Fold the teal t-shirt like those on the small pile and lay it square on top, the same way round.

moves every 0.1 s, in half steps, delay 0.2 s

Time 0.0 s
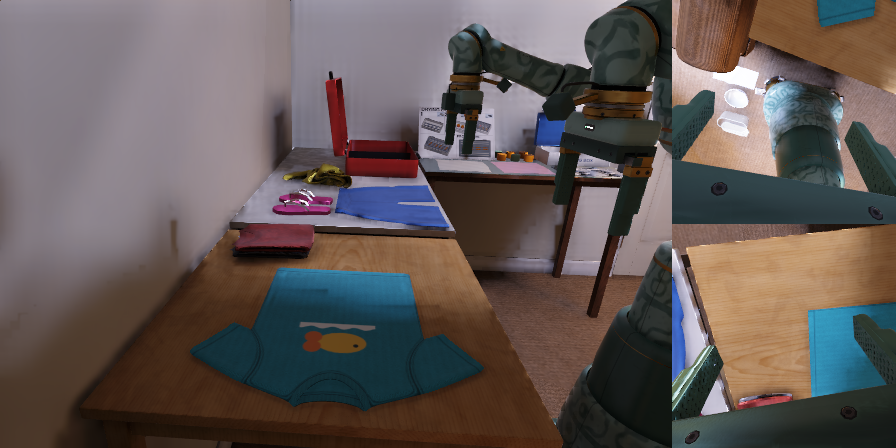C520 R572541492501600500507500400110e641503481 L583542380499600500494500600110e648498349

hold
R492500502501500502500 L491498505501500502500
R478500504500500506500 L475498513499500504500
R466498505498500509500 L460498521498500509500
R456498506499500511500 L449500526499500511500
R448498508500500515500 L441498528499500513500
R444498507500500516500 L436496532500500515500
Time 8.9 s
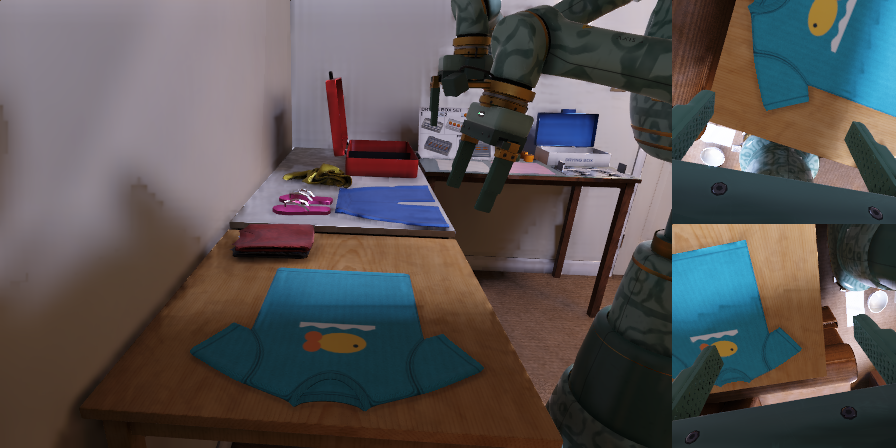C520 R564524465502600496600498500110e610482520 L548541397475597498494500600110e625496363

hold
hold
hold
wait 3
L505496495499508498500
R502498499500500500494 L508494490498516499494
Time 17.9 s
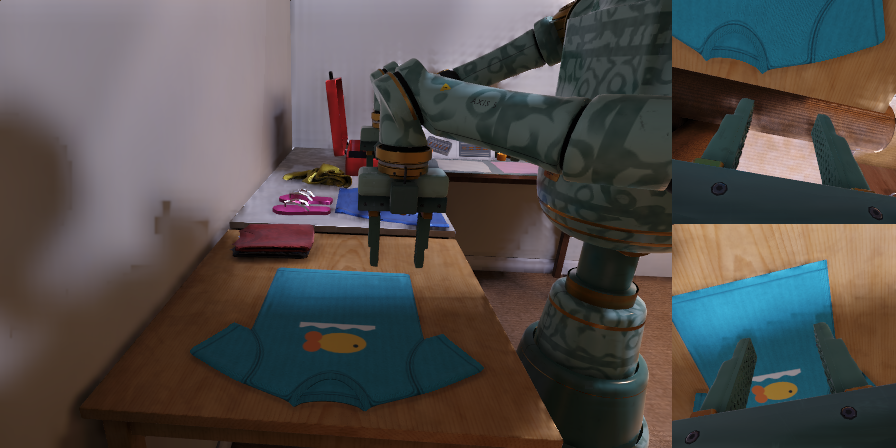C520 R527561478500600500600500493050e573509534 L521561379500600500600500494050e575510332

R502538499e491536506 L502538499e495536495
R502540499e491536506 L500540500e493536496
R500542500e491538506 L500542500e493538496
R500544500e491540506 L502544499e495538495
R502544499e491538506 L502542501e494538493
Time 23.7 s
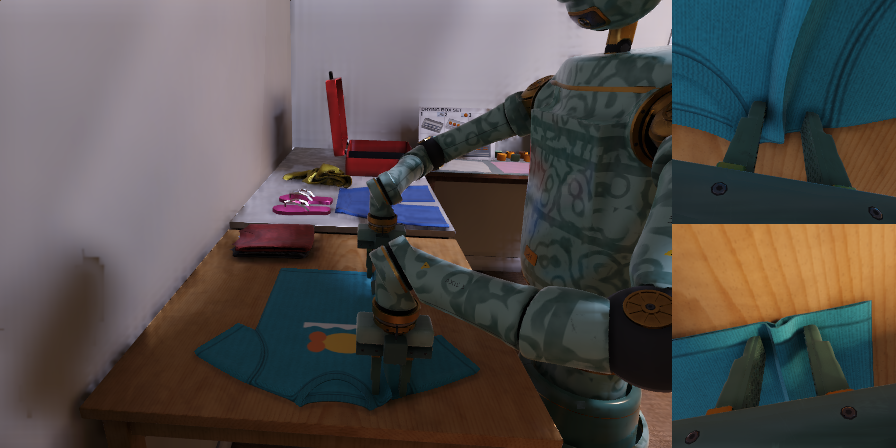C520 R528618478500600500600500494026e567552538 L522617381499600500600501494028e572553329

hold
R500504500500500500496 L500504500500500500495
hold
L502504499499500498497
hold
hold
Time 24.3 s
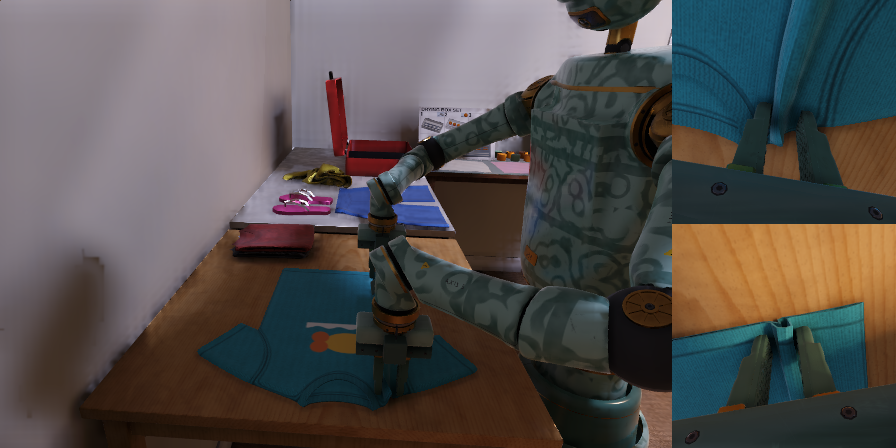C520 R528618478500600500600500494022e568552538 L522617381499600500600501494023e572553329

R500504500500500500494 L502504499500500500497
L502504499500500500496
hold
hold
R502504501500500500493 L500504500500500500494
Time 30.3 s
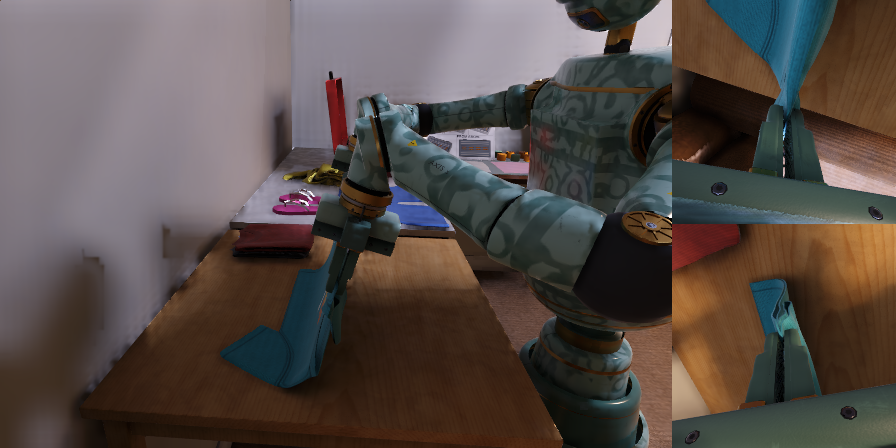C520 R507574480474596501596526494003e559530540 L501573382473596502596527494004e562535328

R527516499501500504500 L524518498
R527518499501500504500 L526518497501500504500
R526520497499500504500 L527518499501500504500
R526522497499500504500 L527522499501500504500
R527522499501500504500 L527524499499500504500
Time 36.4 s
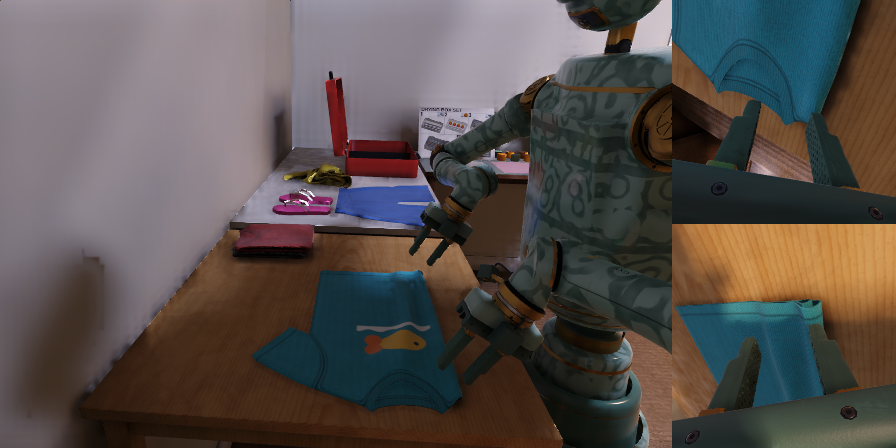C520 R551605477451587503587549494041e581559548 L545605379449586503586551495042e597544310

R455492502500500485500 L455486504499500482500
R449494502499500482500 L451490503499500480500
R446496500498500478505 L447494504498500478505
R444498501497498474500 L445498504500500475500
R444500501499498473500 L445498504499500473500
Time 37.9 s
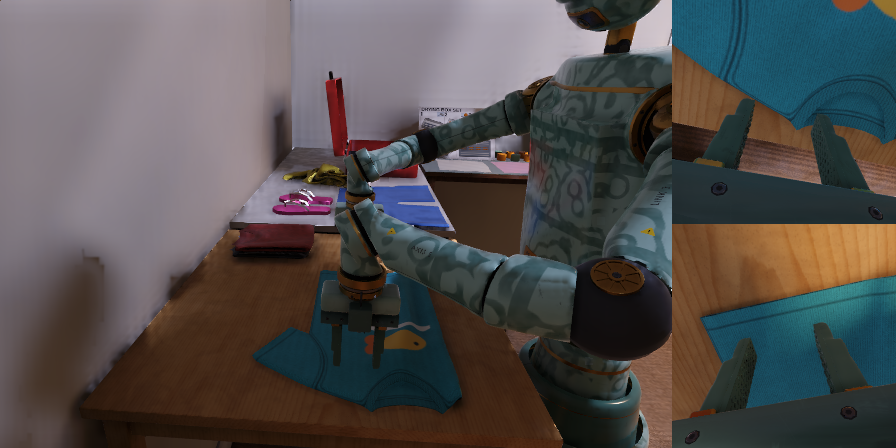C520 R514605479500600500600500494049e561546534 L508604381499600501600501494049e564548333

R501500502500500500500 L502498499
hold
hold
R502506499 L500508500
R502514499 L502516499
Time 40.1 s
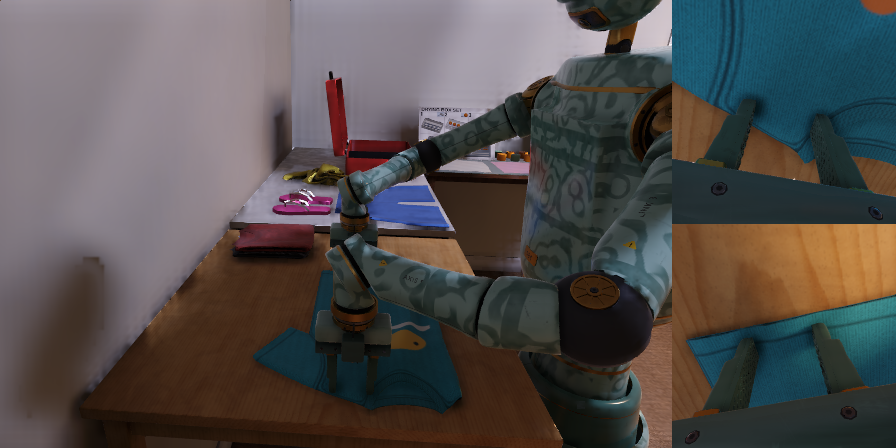C520 R513618479500600500600500494044e563553530 L508617382500600500600500494044e564553337

R510506499 L508504500
R509506502499500498496 L508504500500500500495
R509506502 L510504499
R508506500500500500494 L508504498500500500495
R510506499 L508504500
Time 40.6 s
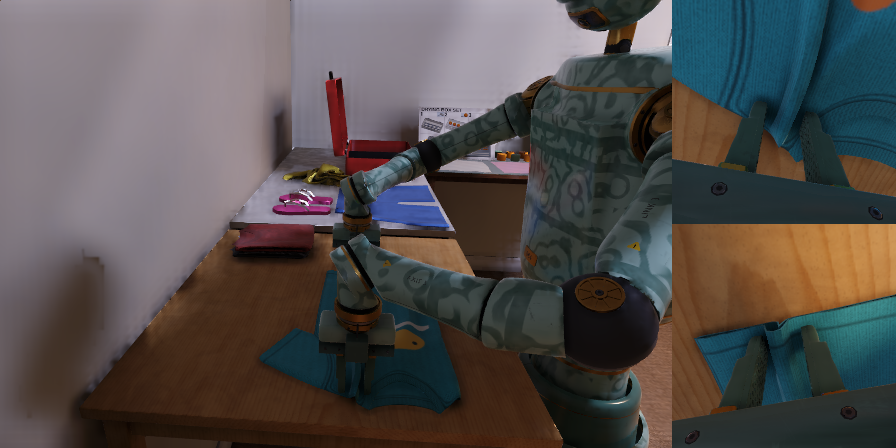C520 R514618479500600499600500494029e563553531 L509617382499600500600501494029e565553336

R510506499502500499495 L508504500499500498495
R511506501 L508504498
R509506502499500498495 L508506498500500500495
R508506500 L510504497
R508506500499500498495 L508504498500500500495
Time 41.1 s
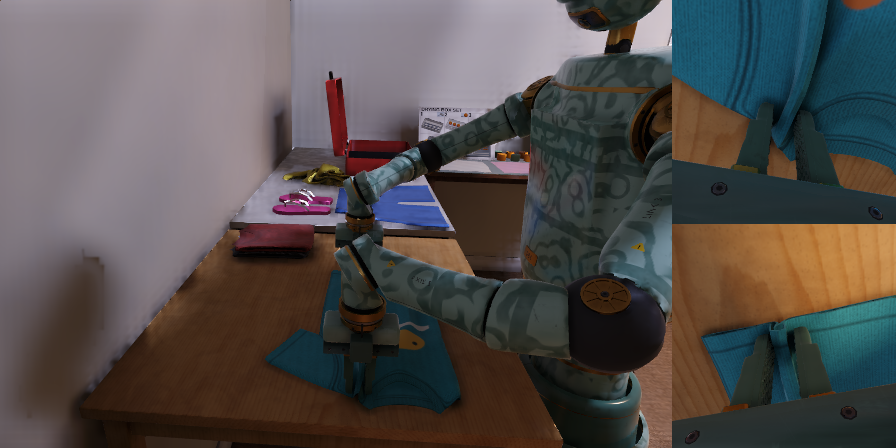C520 R515618479500600500600500494019e564553532 L510617382500600500600500494019e565553335

R510506499 L508506500
R508506500500500500497 L508506500499500498497
R509506502 L508504500
R509506502 L508504498
hold
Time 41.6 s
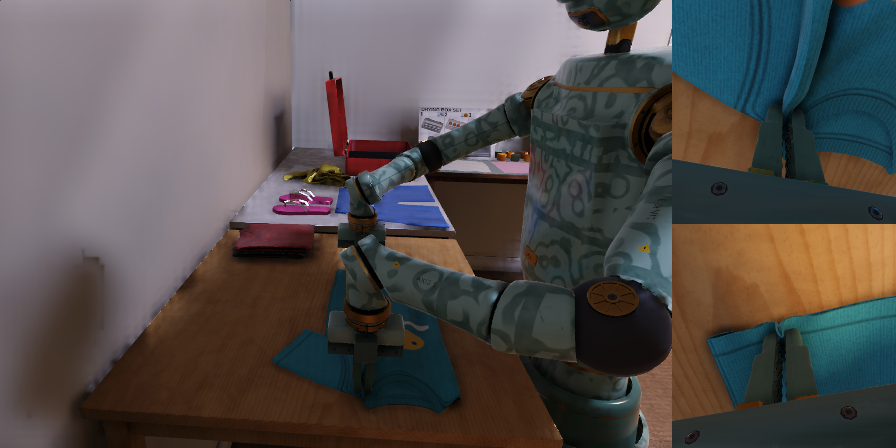C520 R517618479500600500600500494005e565553533 L512617381500600500600500494005e566553334

R506506500
hold
hold
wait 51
R506496500501500498500 L504494499
R508486500501500496500 L506484498499500498500
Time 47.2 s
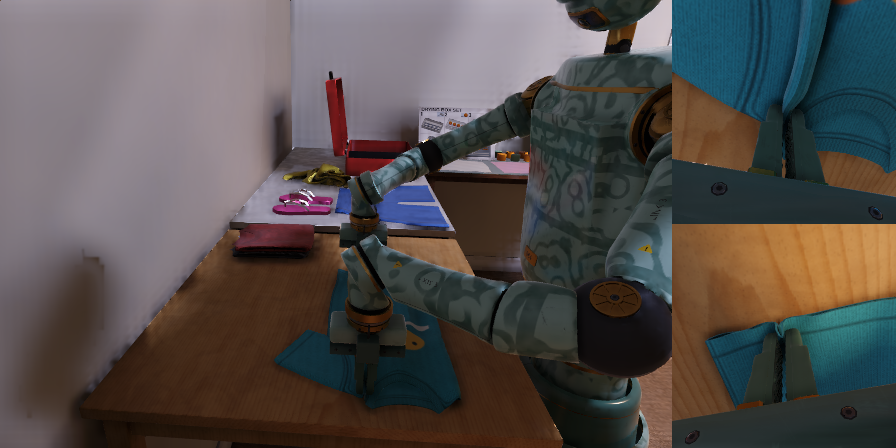C520 R518618479500600500600500494005e565553533 L513617381500600500600500494005e567553334

R506476500 L508476498499500498500
R507472502499500496500 L508472498499500496500
R509470502 L510470497
R511470501499500496500 L510470499499500496500
R513470501501500496500 L512470499499500496500
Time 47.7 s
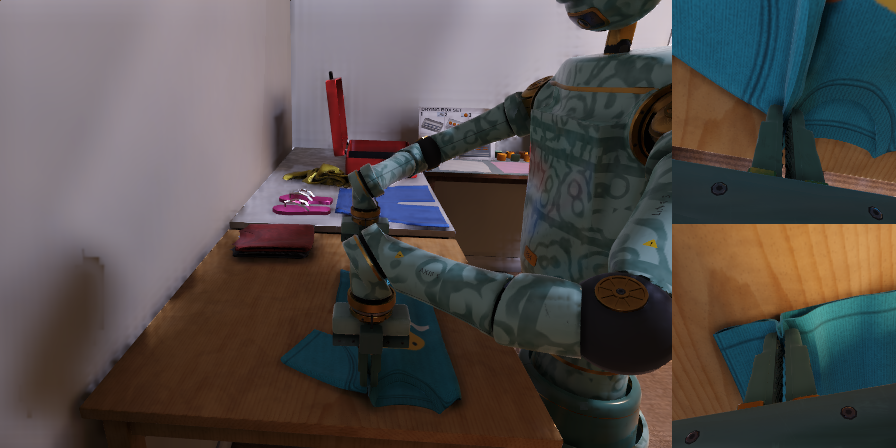C520 R519613479503600499600497494005e564551534 L514612381502600500600498494005e566551332

R515468500501500496500 L514470498501500496500
R518470499501500496500 L518468497501500496500
R521468501500500494500 L522468498498500494500
R525468500 L525468500498500494500
R527468499498500494500 L525468500500500494500
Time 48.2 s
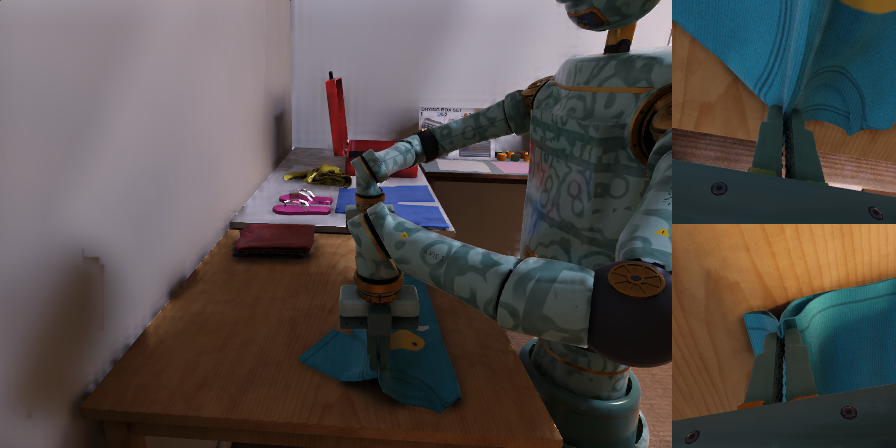C520 R523605479506600500600494494005e563547537 L518604380505600500600495494005e566547330

R529468498500500494500 L526468497500500494500
R529468498500500494500 L528468497498500494500
R529468498500500494500 L531468498498500494500
R531468500500500494500 L531468498500500494500
R531468500500500494500 L531468498500500494500
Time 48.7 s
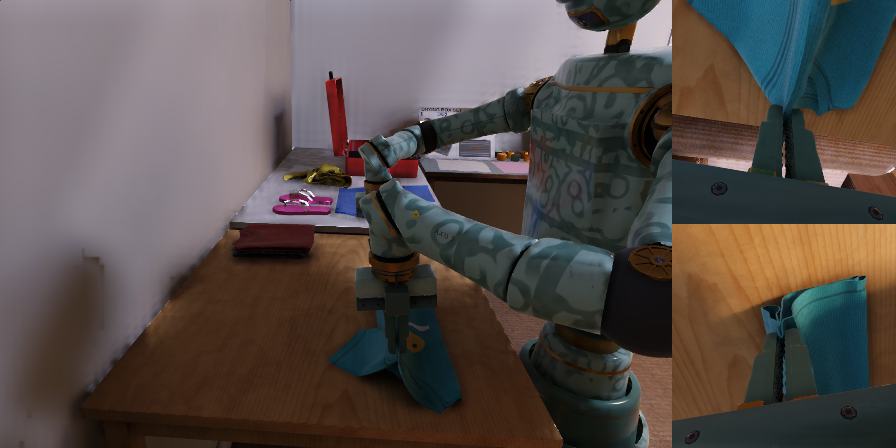C520 R530596478511599499599489494005e562541540 L525596380510599499599490494005e566542326

R531468498498500494500 L531468498500500494500
R531470498498500494500 L531470498498500494500
R533472499500500494500 L532470497498500494500
R533474499 L532472497
R532474497501500496500 L531474498501500496500
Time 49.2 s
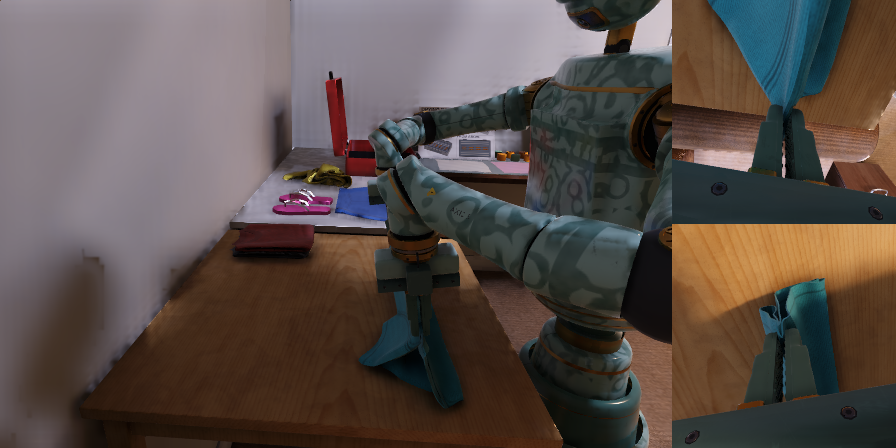C520 R538588478516599498599484494005e562535543 L533587380515599499599485494005e568536323

R532476497499500496500 L531476498
R531476500499500496500 L531478498499500496500
R531478500 L532480497499500496500
R531480498501500496500 L531480498
R531482498 L529480498499500498500
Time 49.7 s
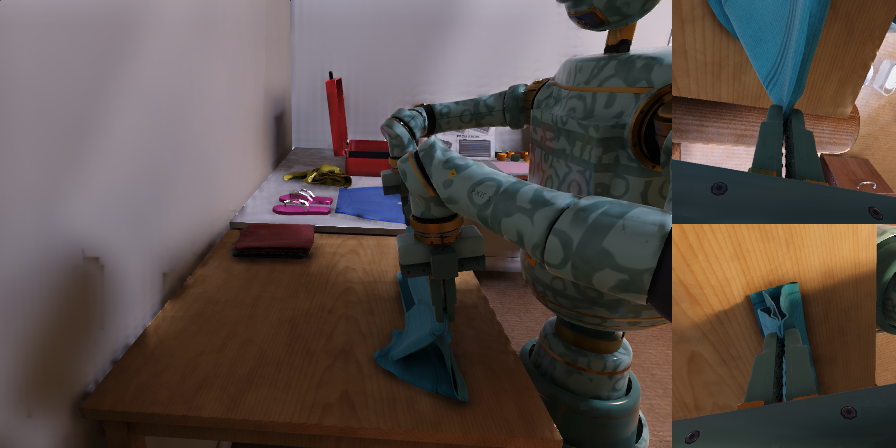C520 R546582477519598498598481494005e562530546 L542581379518598499598482495005e570531319

R529484498e504496505 L529482498
R527484499499500498500 L527484499499502498500e510496491
R525486500 L526486497
R523488500 L524488498501500498500
R520488499 L520490499
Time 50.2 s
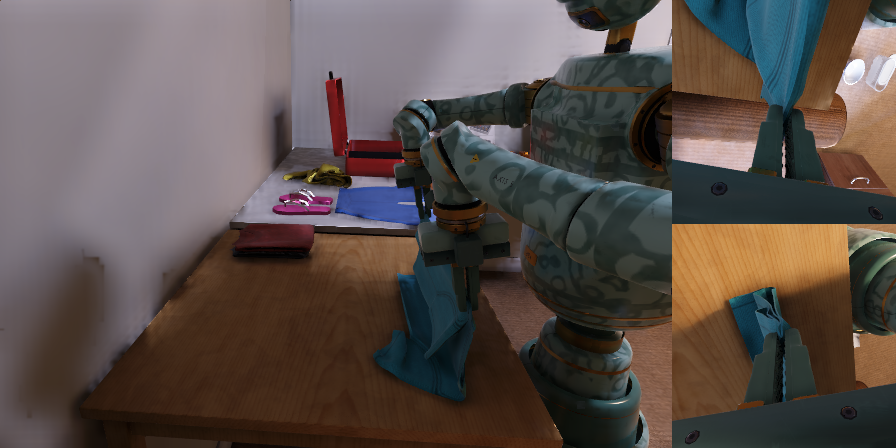C520 R554577477520598498598479494005e563528547 L549577379519598499598481494005e573528317

R515492500 L513492501499500498500
hold
L502500499
hold
hold
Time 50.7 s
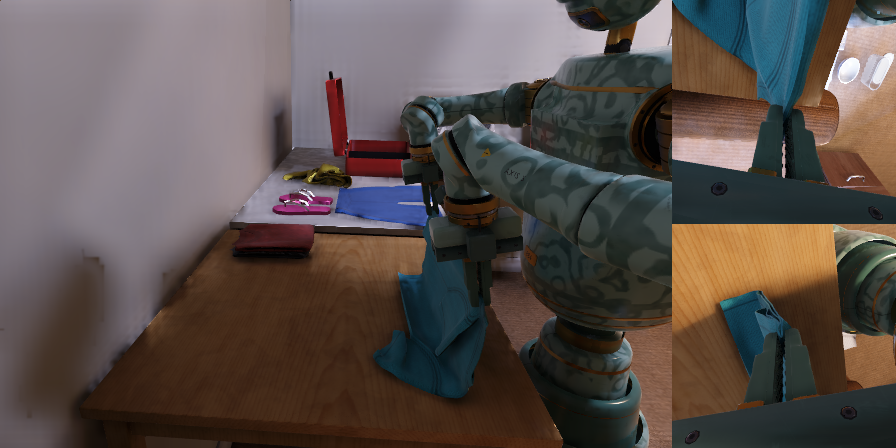C520 R557575477521598498598479494005e563526548 L552575379520598499598480494005e574527315

hold
hold
hold
hold
hold
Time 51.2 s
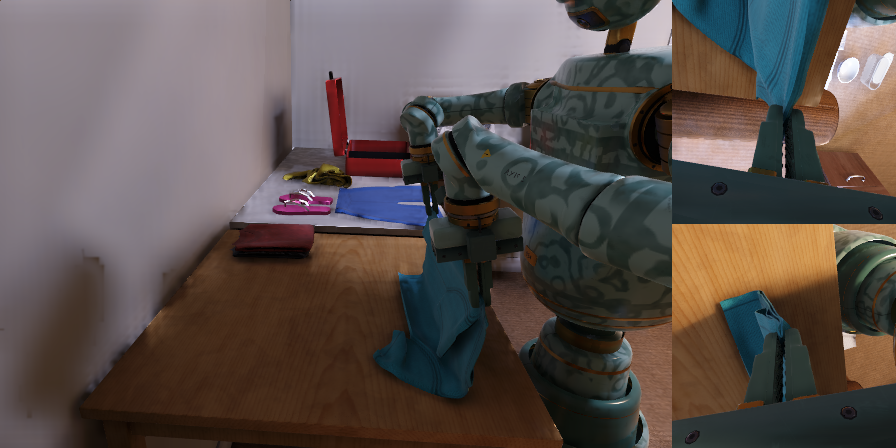C520 R557575477521598498598479494005e563526548 L553575379520598499598479494005e574527315

hold
hold
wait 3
R506506498501500496500 L506504500499500498500
R512512499500500494500 L510512499499500496500
R508514500498500494500 L508514498500500494500
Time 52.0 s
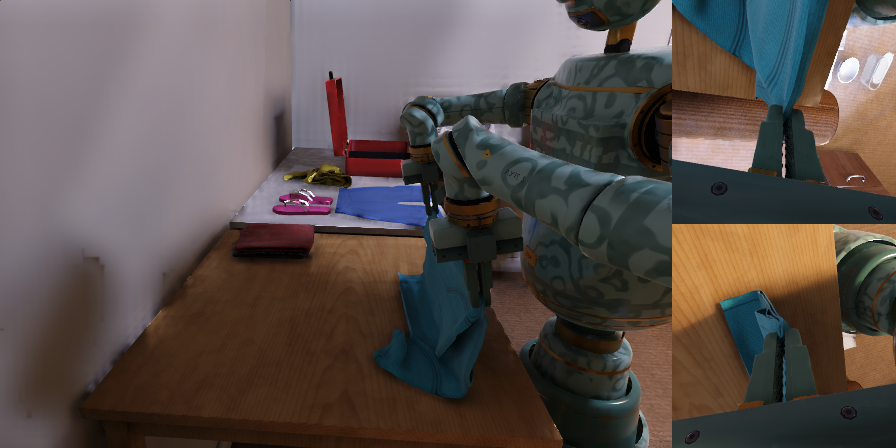C520 R557576477521598498598479494005e563526548 L553575379521598499598479494005e574527315

R502514501498500494500 L502514499500500494500
R492514500500500494500 L492514502498500494500
R484514500500500494500 L484514502498500494500
R480514501500500494500 L480514501500500494500
R480516501 L479516499500500494500
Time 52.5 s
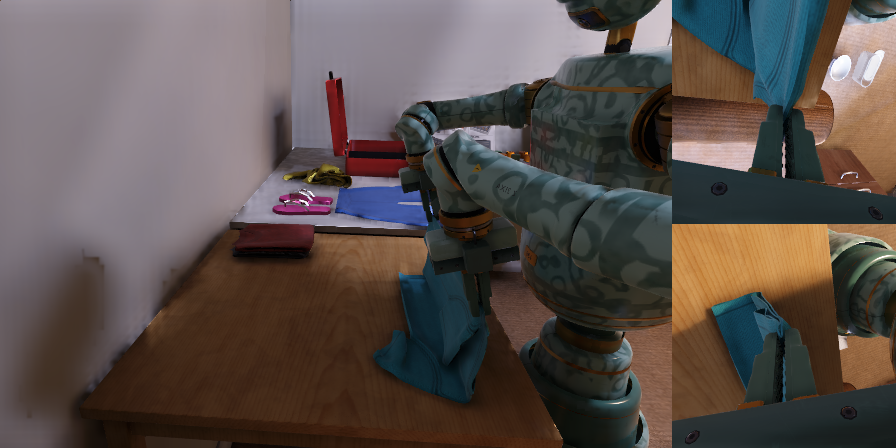C520 R557580477527596498596473494005e563529547 L553579379526597498596474494005e573529316

R480516501499500496500 L480516501498500494500
R478516502500500494500 L480516501498500494500
R478516502500500492500 L478516502500500494500
R478518502500500492500 L477518500500500494500
R480520501500500494500 L478518502498500494500
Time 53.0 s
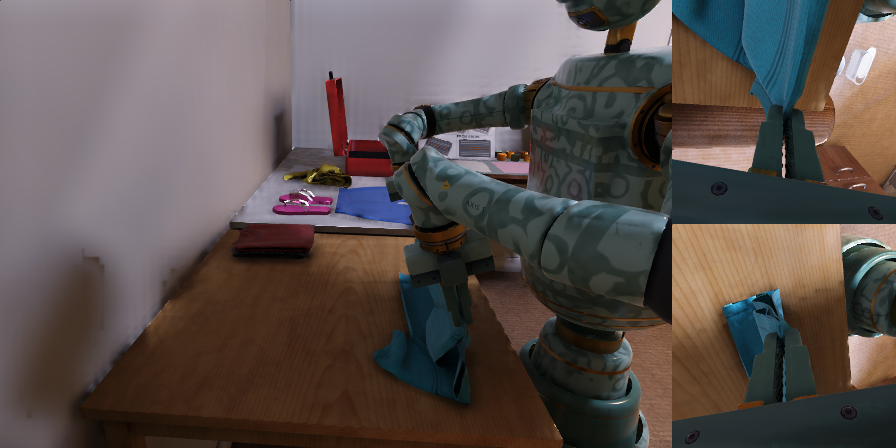C520 R551584477534594498594466494005e562532544 L546584379533594498594467494005e569532320

R478520502500500494500 L478520502498500492500
R478522502498500494500 L478522502500500492500
R478522502498500492500 L478522502500500494500
R480522501500500492500 L480522501500500494500
R478524502500500494500 L479524499498500492500
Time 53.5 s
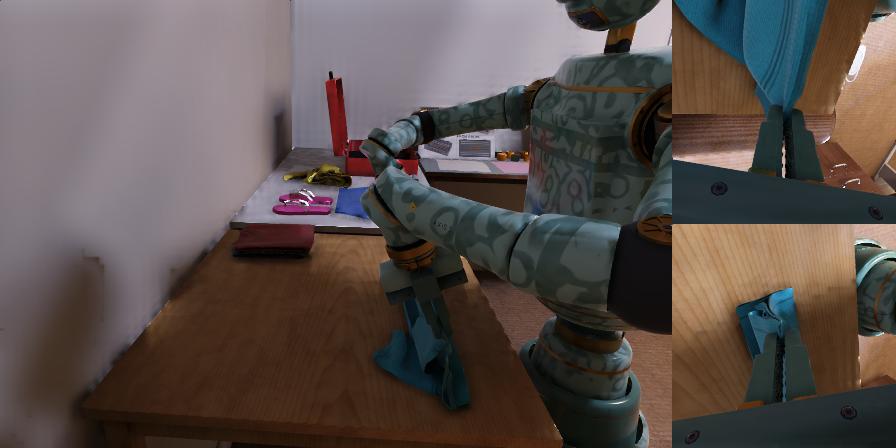C520 R545590478539592497592461494005e561535541 L540589379539592498592461494005e565535324

R477524500500500494500 L480524501498500492500
R478524502500500494500 L478524502500500494500
R480524501500500494500 L478524502500500494500
R480524501498500494500 L480522501498500494500
R480524501498500494500 L480522501498500494500
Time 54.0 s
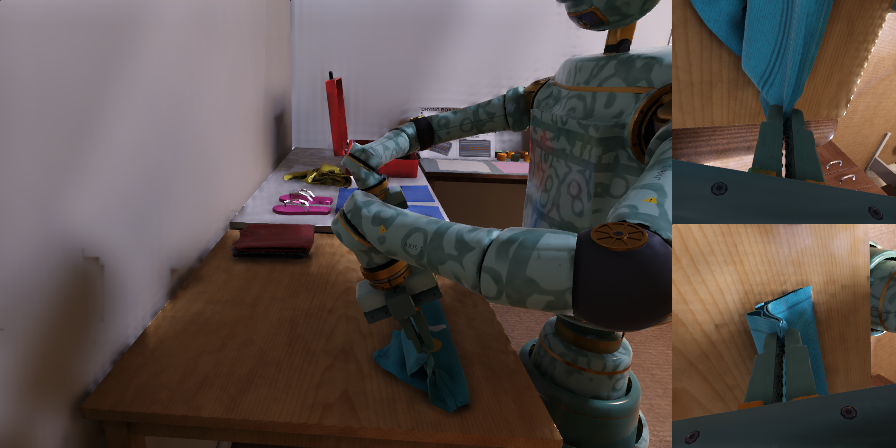C520 R539596478546589497589454494005e559538536 L534596380545589497589454494005e561538330

R480524501500500494500 L480524501501500496500
R480522501501500496500 L480524501501500496500
R479522499501500496500 L480522501499500496500
R480522501499500496500 L480522501499500496500
R480520501499500496500 L480520501499500496500
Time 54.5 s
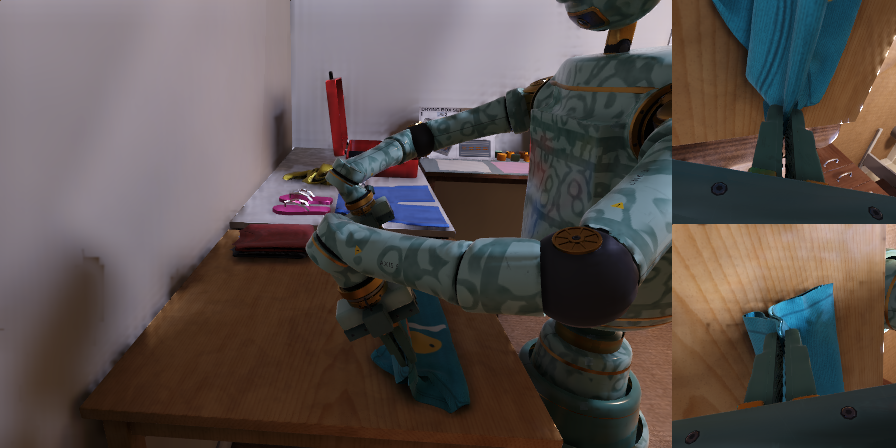C520 R534603478551586497586449495005e557541530 L529602380551586497586449495005e557542337

R480520501 L480520501499500496500
R480520501501500498500 L482518501499500496500
R482518501 L482518501
R482516501499500498500 L482518501
R484516500 L484516502
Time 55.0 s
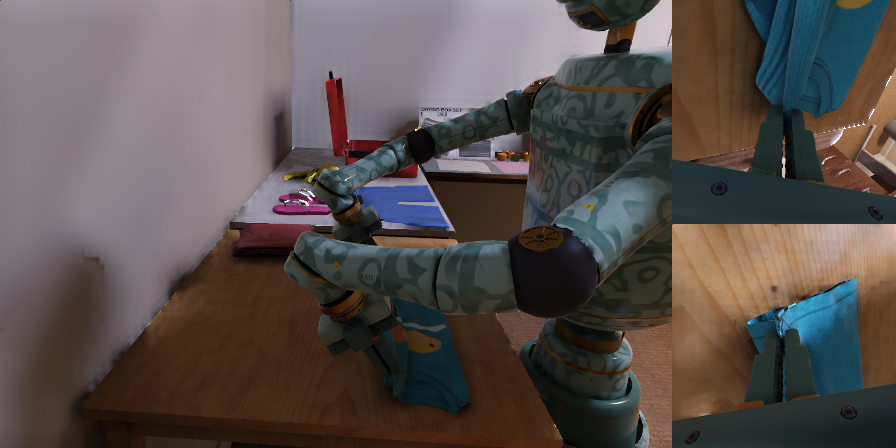C520 R528609479555584497584445495005e555544522 L523608380554584497584446495005e554545345

R484516500 L486514502
R484514502 L485514500
R486512502 L485514500
R488512501 L486512502
R488512501 L488510501
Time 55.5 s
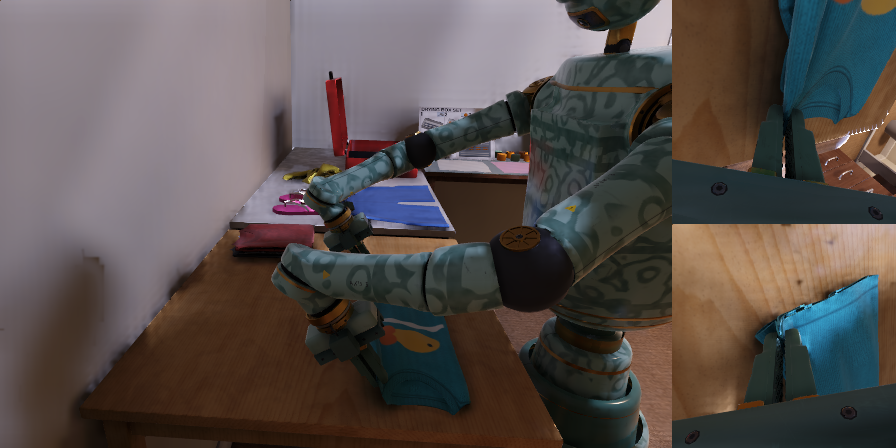C520 R523613479555583496583445495005e554546515 L519612380554584497584446495005e552547351

L494506502
hold
hold
hold
hold
R500500500501500502514 L500500500500500500514
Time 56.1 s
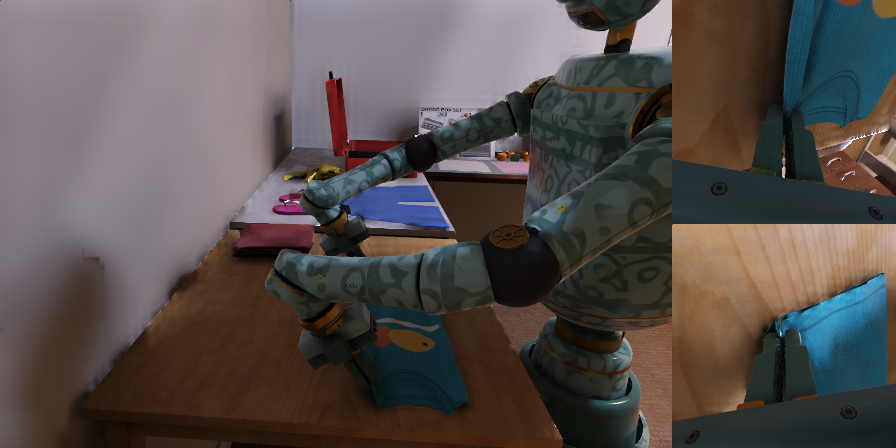C520 R521615479555583496583445495005e554546510 L516614381554584497584446495005e550548355

hold
R502500499500500500500 L502498499
R502498499 L502498499
R500498500500500500506 L502498499500500500506
R498494501 L498494501
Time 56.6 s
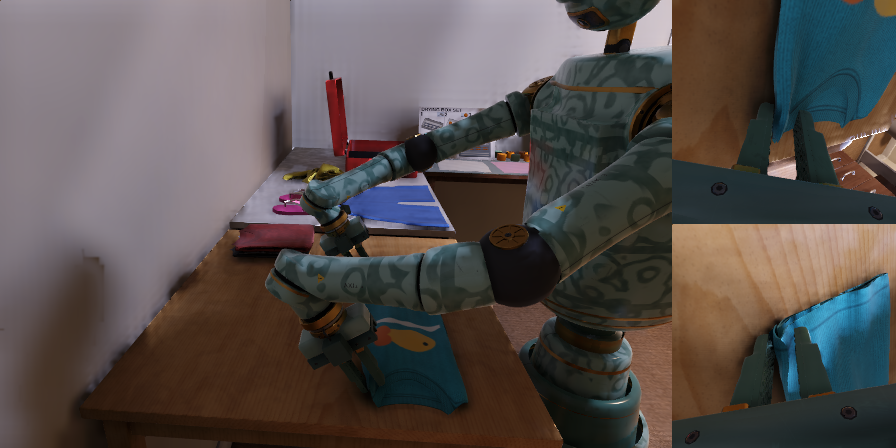C520 R521615479555584496584445495019e554546510 L516614381554584497584446495019e550548355

R494488500500500500506 L492488500500500500507
R490482501 L488480501
R490480501500498500506 L488474501501500502507
R492474500501500504500 L492468500500500508500
R494468502501500510506 L494464500502500514508
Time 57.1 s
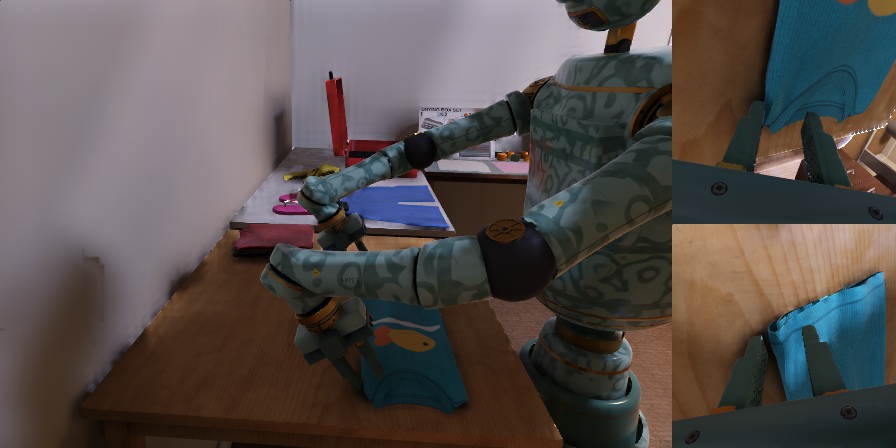C520 R520612479555584496584445495037e553545510 L515611381554584497584446495039e550547356

R496466501500500515500 L499462502501498518500e515490455
R500468500500500516506 L504460507498494523507e521492449
R507468494499496519500 L513462509497490528500
R515466486496492524505 L521462515498484530504
R521466480495488526500 L528466519497482528500
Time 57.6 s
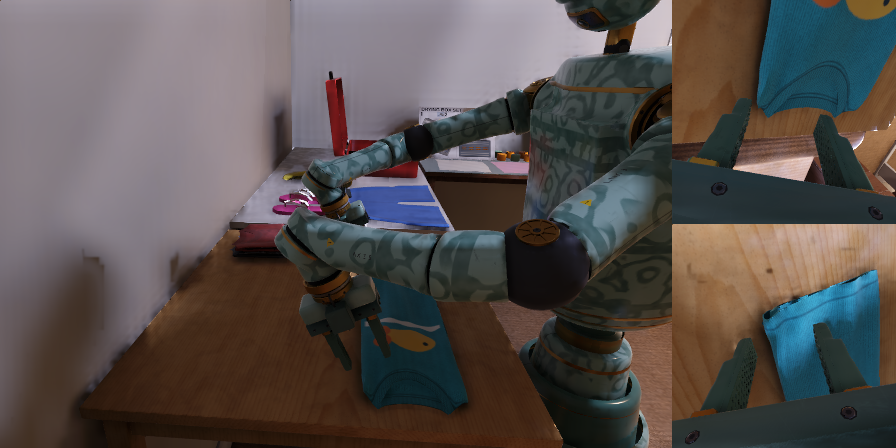C520 R519604479543590497590457496049e553541521 L514601382537593497593463499054e554543343

R519470478497484526505 L530470519497482526503
R512472476496482524500e510502520 L529476517498482523500
R506474476496482522503 L531478516499482519503
R501478475498482521500 L533480516498484517500
R497480474498482521500 L533484514500484516500
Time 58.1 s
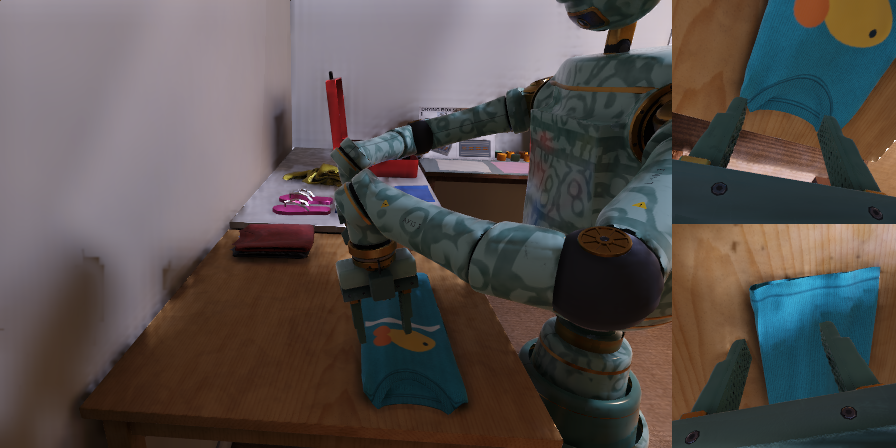C520 R522596473523597498597477509062e556540529 L521594386515599499598485514064e559540333

R497482474499482519500 L532488512501486512500
R498484476498482517503 L532490512501486510500
R496486478500482515500 L530492512500488508500
R495488481499484513500 L528494511500490506500
R496492486500488508500 L519496507499492504500
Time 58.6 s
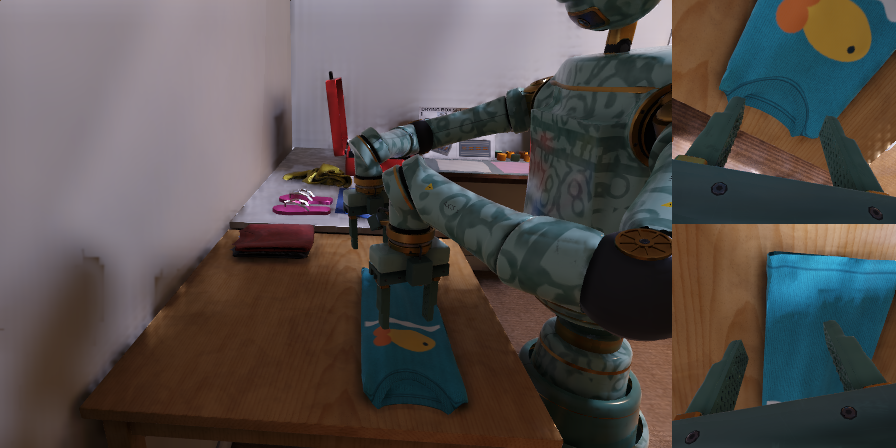C520 R521592467505600499597495525065e556540529 L530590390502600500596498528064e564538328

hold
L502500499
hold
R502500499
R501502496500498500500 L503500503502498499500
R499504490500492500500 L505504509502492501500
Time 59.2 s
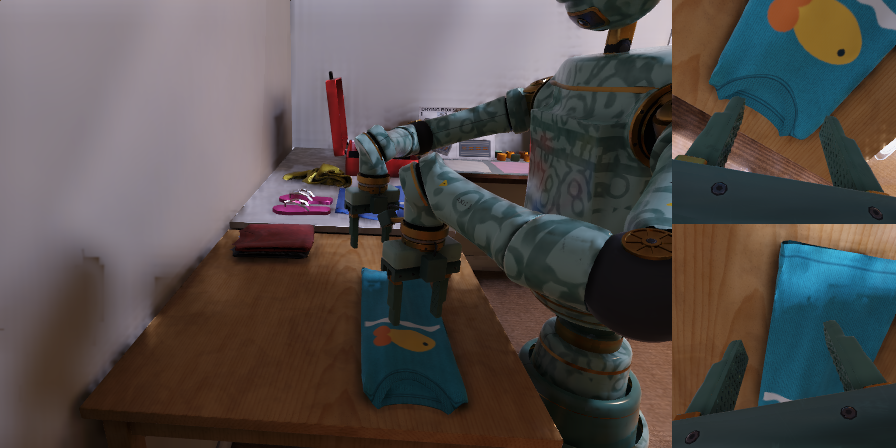C520 R521591465501600500595500532065e556540528 L533590391500600500595501532064e564538326

R500506485500486500500 L508506514501486502500
R500506484499484498500 L511508518501484502500
R499508482498482499500 L512508520503482503500
R501508479498480501500 L512508522503480503500
R500510477500478500500 L513510524503480503500
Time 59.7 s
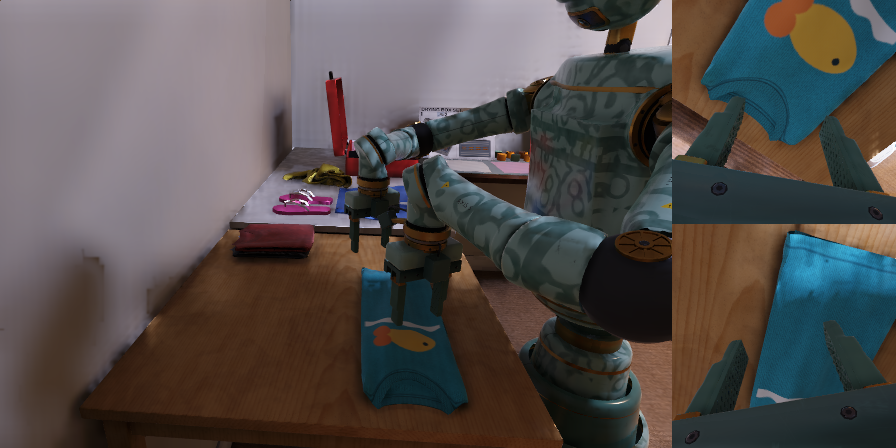C520 R520592462501600500592499540065e555541525 L534591394498600501592501540064e564539327

R500510475499478498500 L513510525503478503500
R499510473498476499500 L515512525503476503500
R498510471498474499500 L516512527503474503500
R498512471498474499500 L516512529503474503500
R500514471500474500500 L516512529504472505500
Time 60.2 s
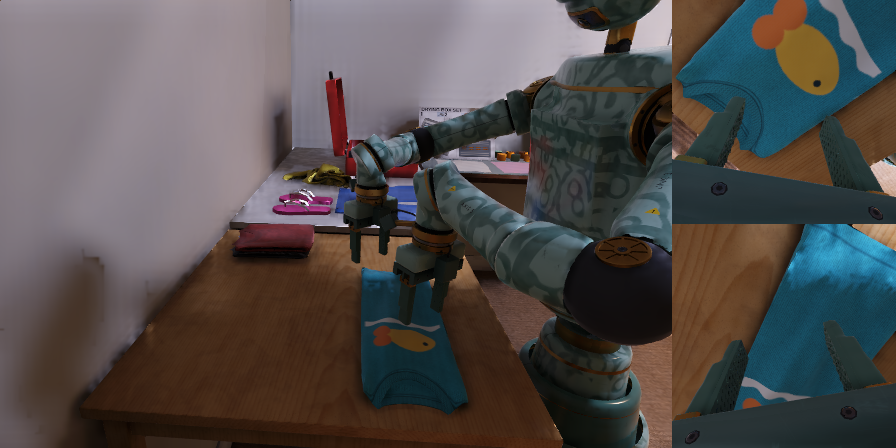C520 R520595455503600498580499560065e554544517 L538594401495600503580502560064e562542331

R500514471500472500500 L516512529504472505500
R500512469498470499500 L516514529503472503500
R498512469498470499500 L517514531503472503500
R498514469498472499500 L517514531504470505500e494524524
R500514469498472499500 L516512529504472505500
